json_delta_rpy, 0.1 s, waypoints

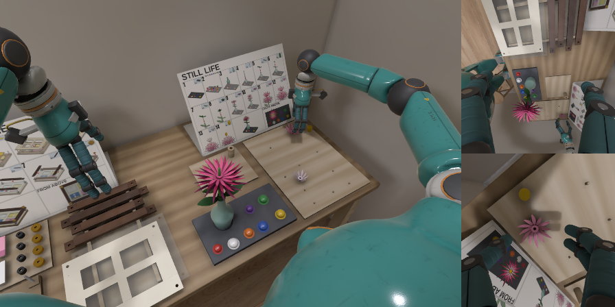R 597 -353 72, -6 4 -100, -85 52 7, 78, tips 0 -48 146, 12 47 147, -12 47 147. L 477 291 343, -4 -19 -98, 98 -18 -1, 126, tips 0 75 145, 12 -74 147, -12 -74 147. Base. Camera 47 227 750, 58 -32 -75, -49 -87 -1

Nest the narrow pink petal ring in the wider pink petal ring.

{"right": {"position": {"x": 1.3, "y": -2.5, "z": -6.2}, "rotation": {"roll": -0.2, "pitch": -0.3, "yaw": 0.1}, "thumb": {"thumb_x": 0.0, "thumb_y": -0.3, "thumb_z": 0.0}, "index": {"index_x": 0.0, "index_y": -0.3, "index_z": 0.0}, "middle": {"middle_x": 0.0, "middle_y": -0.6, "middle_z": 0.0}}, "left": {"position": {"x": -0.2, "y": -0.3, "z": -0.3}, "rotation": {"roll": -0.1, "pitch": 0.0, "yaw": -0.4}}, "base": {"forward": -0.1, "left": 0.0, "turn_left": 0.0}}
